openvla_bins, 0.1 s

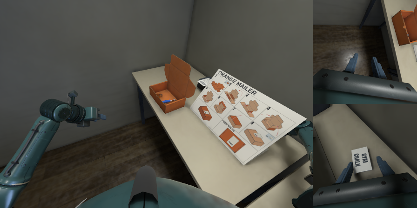R 625 127 730, 0 9 100, 100 0 0, 68. L -269 68 585, 20 23 95, 97 -17 -16, 40. Base. Head -4 43. Camera 609, 0 -73 -68

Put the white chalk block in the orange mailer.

128 128 128 128 128 128 151 128 128 128 128 128 128 92 128 128 128 128 128
